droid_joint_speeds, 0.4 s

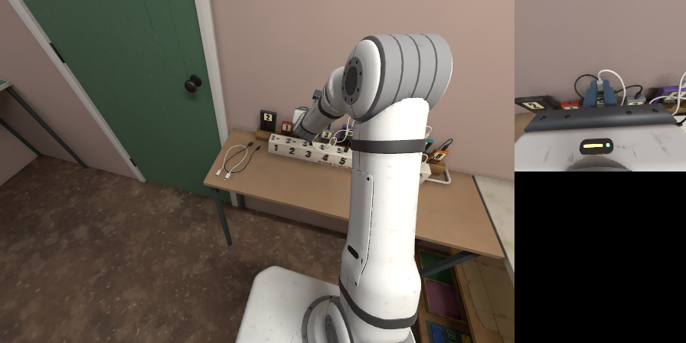R joints -21 33 112 34 -34 -20, 726 182 191, 91 2 -41, 2 -100 0, 11. Torso joints 480. Base. Camera -4 172 705, 59 19 -78, 30 -95 0

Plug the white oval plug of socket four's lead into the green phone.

[-0.04, 0.04, -0.02, 0.05, -0.03, -0.02, 0.95, 0.000, 0.000, 0.000, 0.000]
